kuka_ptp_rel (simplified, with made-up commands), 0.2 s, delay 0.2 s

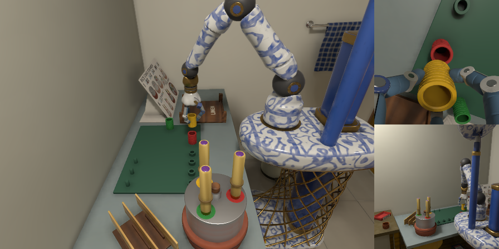R joints -4 31 -27 119 24 35 -35, 437 -127 144, 0 -1 -100, 100 -8 0, 35, tips 0 -25 145, 22 13 146, -22 13 146. Torso joints 571. Camera 396 782 692, 6 -84 -54, -100 -4 -5

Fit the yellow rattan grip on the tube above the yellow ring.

PTP_REL {A1 -6.94, A2 -4.86, A3 -0.36, A4 1.21, A5 -4.93, A6 2.91, A7 4.85}
GRIP(20.1)
